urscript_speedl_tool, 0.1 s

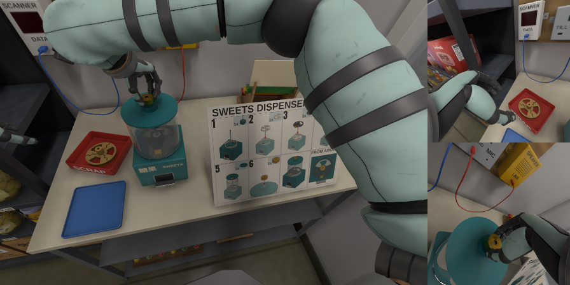R -148 281 384, 0 100 0, 42 -1 91, 23, tips 12 21 105, 18 57 106, 3 55 105. L -369 289 258, 26 82 51, 90 -1 -44, 46, tips 13 -10 105, 18 -68 105, 3 -69 105. Base. Head -19 42. Camera 568, 3 75 66, 100 -4 0

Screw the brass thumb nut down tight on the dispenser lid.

speedl(in_tool([0.000, -0.001, 0.006, 0.01, 0.00, -0.13]), a=5) # right
rq_move(228) # right
set_thumb([-0.022, -0.066, 0.016]) # right
set_index([0.005, 0.060, 0.015]) # right
set_middle([0.000, 0.019, 0.005]) # right
speedl(in_tool([0.000, 0.000, 0.000, 0.00, 0.00, 0.00]), a=5) # left
rq_move(109) # left
set_thumb([0.000, 0.000, 0.000]) # left
set_index([0.000, 0.000, 0.000]) # left
set_middle([0.000, 0.000, 0.000]) # left
set_base([0.000, 0.000, 0.00])
set_head([0.00, 0.00])
